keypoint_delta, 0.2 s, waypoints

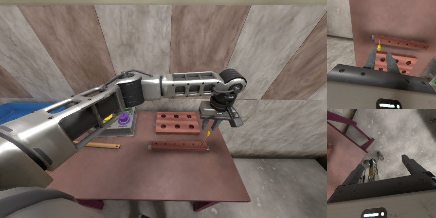R 449 289 26, 0 100 0, 81 0 -59, 110. L 188 364 281, -1 100 1, -100 -1 8, 29. Base. Camera 1341, 0 68 73, 100 0 0

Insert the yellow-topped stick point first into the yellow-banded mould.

R500500500 L506501497503501498503500501 B500500500
